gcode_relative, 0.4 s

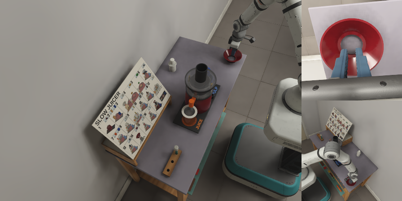R 446 -330 65, 0 1 -100, 3 100 1, 13. Camera 349 774 1177, 33 -43 -84, -89 -45 -12

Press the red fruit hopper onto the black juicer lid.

G91 G1 X0.0 Y0.2 Z-37.2 A-0.6 B-0.1 C0.0 S13.3
